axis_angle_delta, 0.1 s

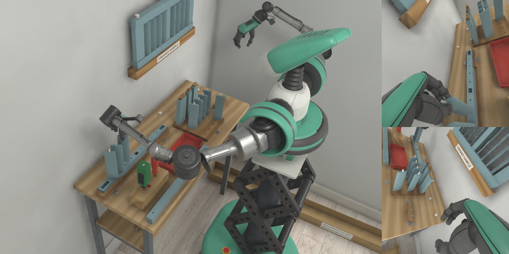R 398 -480 319, 0 0 -100, 70 72 0, 37, tips 14 21 124, 24 73 125, 6 74 126, -10 40 66, -22 39 60. L 563 339 222, -4 1 -100, -51 86 3, 5, tips 15 -37 124, 21 -58 125, 4 -57 123, -10 -40 67, -22 -39 60. Base. Camera -171 1174 1291, 33 -66 -68, -86 -50 6

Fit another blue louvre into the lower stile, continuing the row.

right position: 0.0 0.0 0.0; gripper: 3.8; thumb: 0.0 0.0 0.0; index: 0.0 0.0 0.0; middle: 0.0 0.0 0.0; little: 0.0 0.0 0.0
left position: -0.1 -0.1 -0.2; gripper: 0.0; thumb: 0.0 -0.7 -0.2; index: 0.0 0.4 -0.1; middle: 0.0 0.3 -0.2; ring: 0.0 0.0 0.0; little: 0.0 0.0 0.0
base: 0.0 0.0 0.0
